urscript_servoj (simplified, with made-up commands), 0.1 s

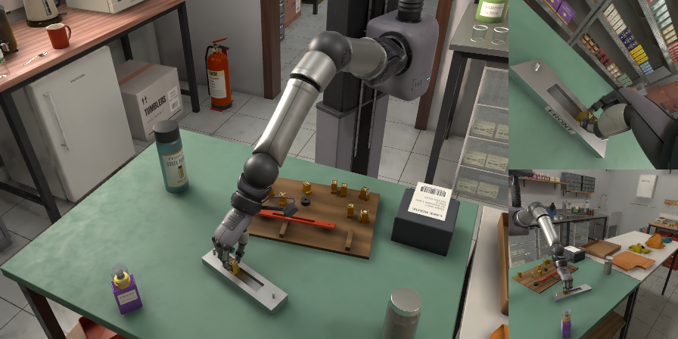R joints 157 57 -65 69 -16 -11 22, 209 -756 39, 1 -6 -100, 11 -99 6, 4, tips 13 29 104, 14 53 105, 5 38 54, -9 36 48. Torso joints 681. Base. Camera 752 -1101 749, -64 49 -59, 63 77 -5
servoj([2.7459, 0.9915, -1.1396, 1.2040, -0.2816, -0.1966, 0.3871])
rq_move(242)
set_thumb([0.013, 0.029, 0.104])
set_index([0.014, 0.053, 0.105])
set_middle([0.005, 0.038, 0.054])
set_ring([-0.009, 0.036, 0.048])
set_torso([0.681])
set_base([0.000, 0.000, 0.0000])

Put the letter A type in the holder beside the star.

servoj([2.7451, 0.9945, -1.1394, 1.2037, -0.2818, -0.1948, 0.3865])
rq_move(255)
set_thumb([0.014, 0.036, 0.102])
set_index([0.014, 0.046, 0.104])
set_middle([0.005, 0.037, 0.055])
set_ring([-0.008, 0.035, 0.048])
